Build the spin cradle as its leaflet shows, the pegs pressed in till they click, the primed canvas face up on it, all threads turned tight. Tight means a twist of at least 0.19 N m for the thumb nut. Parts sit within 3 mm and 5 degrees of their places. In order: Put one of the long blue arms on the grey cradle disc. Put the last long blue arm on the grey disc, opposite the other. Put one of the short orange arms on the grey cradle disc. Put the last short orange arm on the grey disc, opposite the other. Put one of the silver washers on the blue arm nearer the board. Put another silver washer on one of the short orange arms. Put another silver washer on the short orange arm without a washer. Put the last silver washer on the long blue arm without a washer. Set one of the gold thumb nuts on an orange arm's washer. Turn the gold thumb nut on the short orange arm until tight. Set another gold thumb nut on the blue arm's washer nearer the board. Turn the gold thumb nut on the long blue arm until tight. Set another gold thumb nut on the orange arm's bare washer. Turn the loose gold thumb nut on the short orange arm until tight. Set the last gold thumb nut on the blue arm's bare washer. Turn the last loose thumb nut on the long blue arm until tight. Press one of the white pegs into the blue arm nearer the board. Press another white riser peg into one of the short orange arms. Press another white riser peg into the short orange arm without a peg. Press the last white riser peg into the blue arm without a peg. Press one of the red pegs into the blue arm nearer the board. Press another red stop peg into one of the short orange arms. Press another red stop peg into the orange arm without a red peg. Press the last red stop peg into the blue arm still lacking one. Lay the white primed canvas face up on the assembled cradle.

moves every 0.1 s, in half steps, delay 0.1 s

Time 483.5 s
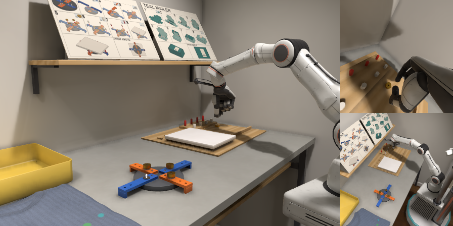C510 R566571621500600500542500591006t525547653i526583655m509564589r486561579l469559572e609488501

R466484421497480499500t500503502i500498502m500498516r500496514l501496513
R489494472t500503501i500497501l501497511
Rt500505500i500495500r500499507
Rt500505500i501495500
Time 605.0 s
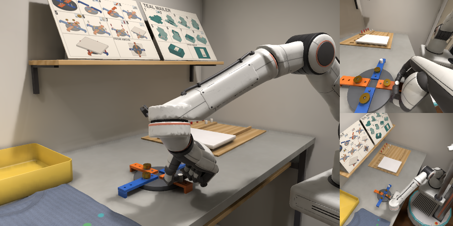C510 R508583438473588538582500558001t525550653i526582655m509563589r486561580l469559572e589493430

R501494502
R501492502
hold
hold
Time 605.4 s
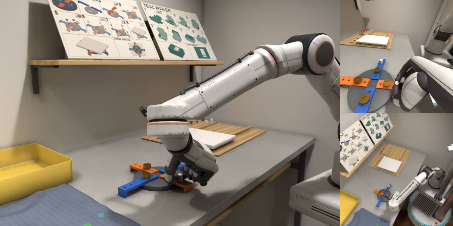C510 R508582438473588538582500557001t525550654i526582657m509563589r486561580l469559572e589493430

hold
R503498501
hold
hold
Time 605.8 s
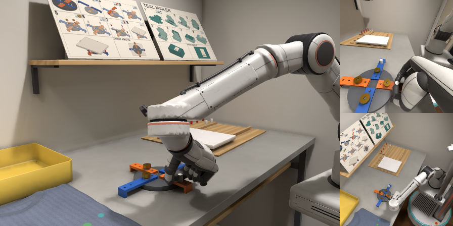C510 R508582438473588538582500557001t525550654i526582657m509563589r486561580l469559572e590493430

hold
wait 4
Rt503517491i504482490
Rt501505498i501494498
R501498502t500499500i498501500
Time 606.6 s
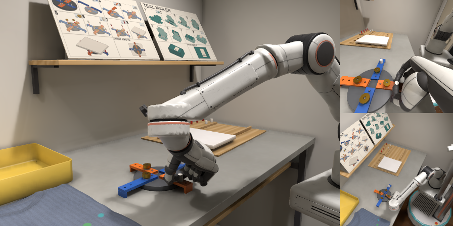C510 R508582438473588538582500557001t525550654i529581657m509563589r486561580l469559572e590493430

Rt500498500i496502500
Rt500498500i499502499
Ri500502499r501500500l499500500
Rt501499500
hold
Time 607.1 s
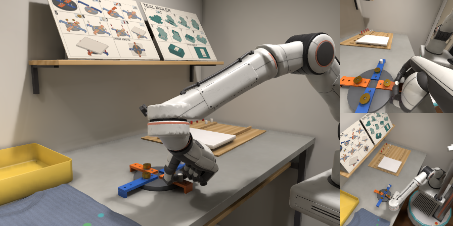C510 R508582438473588538582500557006t525547654i526585656m509563589r487561580l468559572e590493430

Rt500497500i499504500m500499502r499499502l501500502
R503496501t500496500i499505500m500499508r499498506l502498505
R502492504m500499508r499498505l502497507
R501486502m500500509r500498509l501499504
R501480502m500500508l500500502
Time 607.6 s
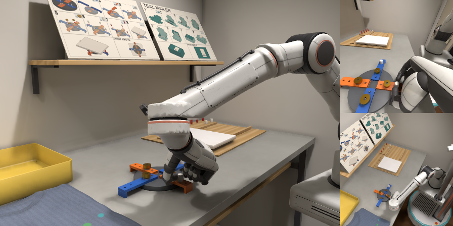C510 R508581438473588538582500557011t525544654i525590656m509562598r486558587l469557579e590493431

R503476501m500499505r500499506l500500502
R503478501m500500503l500500502
Rm500500502r500500502l500500502
R501496502r500500501l501500502
